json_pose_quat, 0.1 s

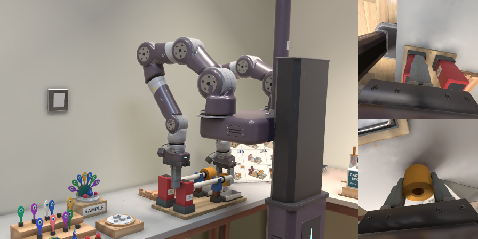R 356 -241 41, 9 -25 -96, 100 1 9, 54. L 219 217 123, 0 -1 -100, 100 0 0, 0. Base. Camera -815 1225 509, 71 -70 -10, -70 -71 2
{"right": {"position": [0.356, -0.241, 0.041], "rotation": [0.119, 0.703, 0.699, -0.058], "gripper": 0.054}, "left": {"position": [0.219, 0.217, 0.123], "rotation": [0.001, 0.708, 0.706, -0.004], "gripper": 0.000}, "base": [0.000, 0.000, 0.000]}

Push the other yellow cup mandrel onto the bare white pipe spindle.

{"right": {"position": [0.343, -0.231, 0.069], "rotation": [0.095, 0.706, 0.701, 0.031], "gripper": 0.044}, "left": {"position": [0.218, 0.217, 0.123]}}
